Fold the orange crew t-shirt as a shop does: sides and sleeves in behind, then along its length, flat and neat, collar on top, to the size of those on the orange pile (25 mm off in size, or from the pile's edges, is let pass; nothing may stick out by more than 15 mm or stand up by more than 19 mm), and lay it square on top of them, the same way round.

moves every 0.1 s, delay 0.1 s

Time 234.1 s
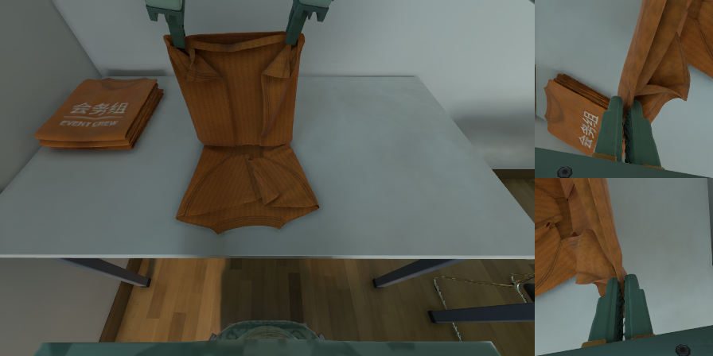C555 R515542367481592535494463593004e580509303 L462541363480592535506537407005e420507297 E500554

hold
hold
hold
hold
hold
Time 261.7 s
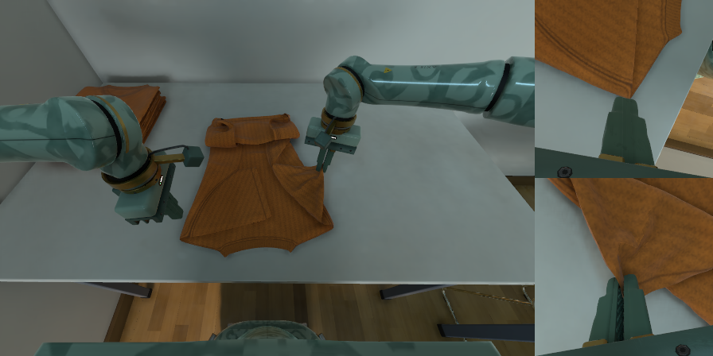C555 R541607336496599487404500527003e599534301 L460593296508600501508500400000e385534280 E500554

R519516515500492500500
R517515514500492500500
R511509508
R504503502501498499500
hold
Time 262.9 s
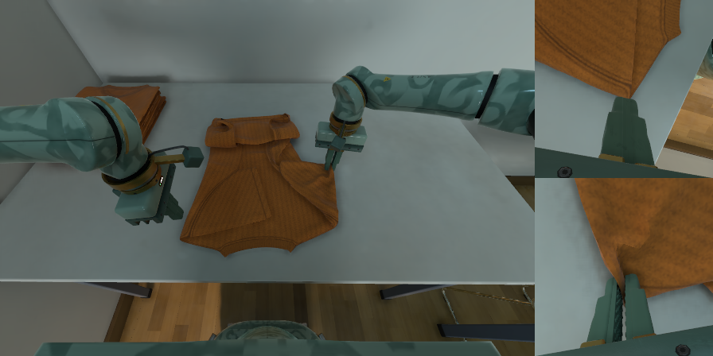C555 R548614342497599487401500516019e599537301 L461594296510600501508500400000e385535279 E500554

R500501500500500500507 L504505497
L504504497501501498500
R499497499 L504505497
R497485496500504500500 L504505497500500498500
R495472493500508500504 L504505496
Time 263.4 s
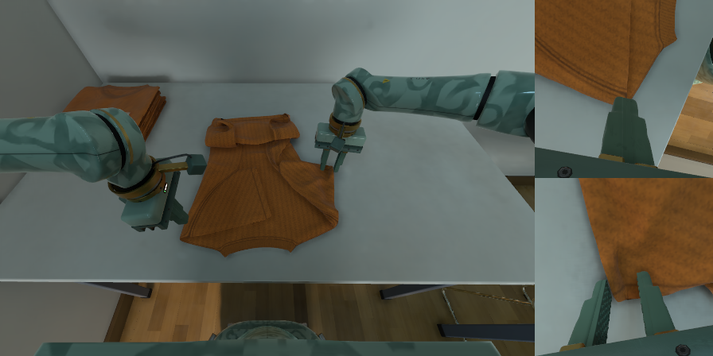C555 R547612342497599486402500518026e599536301 L463597295512599501507500400000e385538279 E500554

R493465492500510500500 L504504496500501498500
R492466491500510500500 L504504496
R485478487500512500500 L504505497500501498500
R478492483501514499500 L504505497
R474499480501516498500 L504505497500501498500
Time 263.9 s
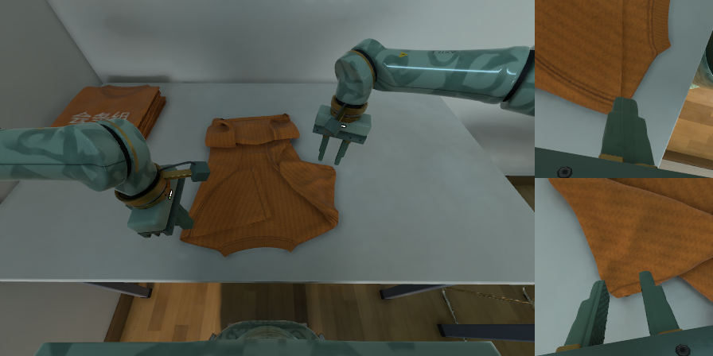C555 R541600336495599488408500538030e601530300 L465600293515599501505500400000e386540280 E500554

R474500480501516498500 L504504497
R475500479501516499500 L504504497501500498500
R475500480502516499500 L504504497500500498500
R474499480502516499500 L504505497500501498500
R474499480501516499500 L504505497
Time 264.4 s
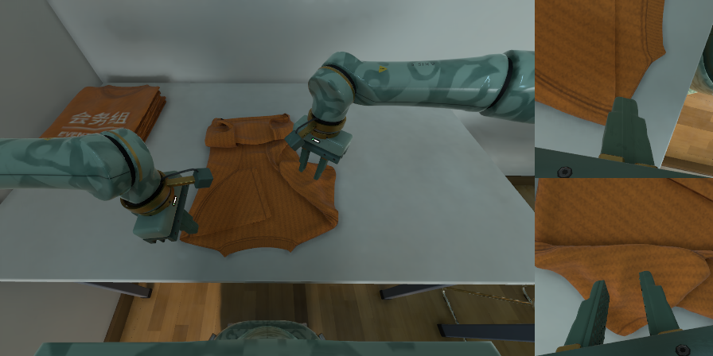C555 R527600325495600493423501563030e596532302 L467602292518598500504500400000e386543280 E500554

R474499479501516499500 L504505497500501499500
R475500479501516499503 L504505497500500498500
R474500480502516499500 L503505497500500498500
R474500480502516499500e478501507 L503504497501501498500
R475499480501516499500 L504504496
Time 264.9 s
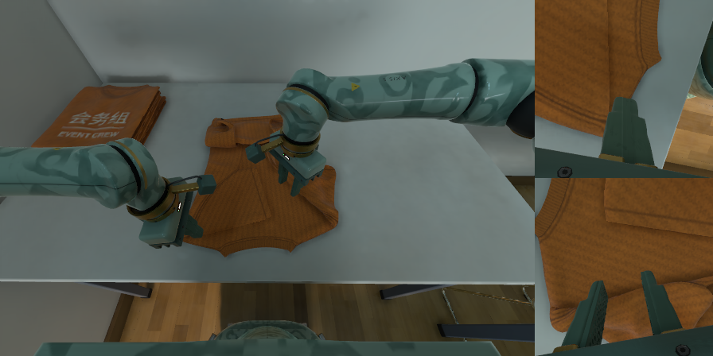C555 R514600315496600497444500583033e587534305 L469605291521598501503500400000e386545279 E500554

R476500481501516499500 L504504497500501498500
R478508484501513498500 L504505497
R481515487501510498500 L504505497500500498500
R483519489501509498500 L504505497
R485518490501508498500 L504504497500501499500
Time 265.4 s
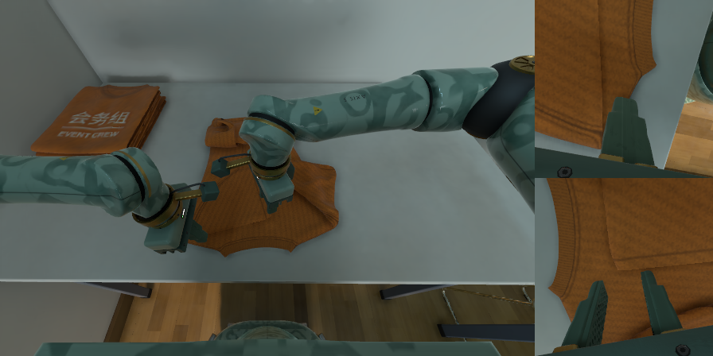C555 R503605307499600500464500593033e575538308 L471608289524597500502500400000e387548279 E500554

R491511493 L503502498500501499500
hold
R500500499
hold
R500500500 L500501499
R500505500 L500504499
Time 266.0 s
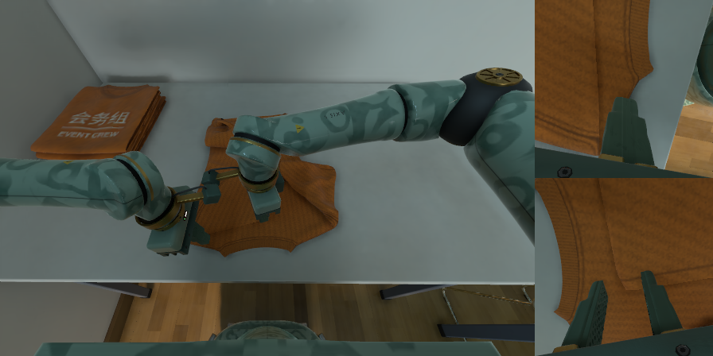C555 R501608305500600500468500595033e572540308 L472608289525597500501500400000e387549279 E500554

R500510499500501500500 L501508499
R499513498 L501510499
R499513498 L501511499
R500513499 L501511499
R500512499 L501510499
